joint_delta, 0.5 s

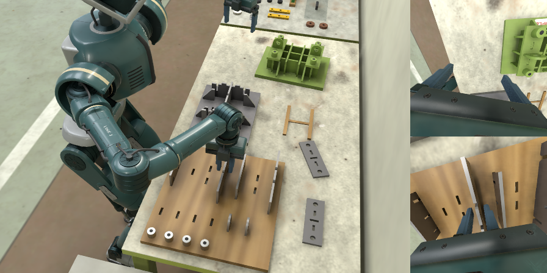R joints 92 48 -92 107 -89 88 -32, 446 -200 912, 0 1 -100, 100 0 0, 25. L joints 0 115 2 108 -66 84 -94, 360 440 1019, -1 1 -100, 93 -36 -1, 110. Torso joints 345. Base. Camera 589 -1012 1875, -17 68 -71, 97 25 0

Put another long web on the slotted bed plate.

R505500504500505506500475 L501500499500500500500500
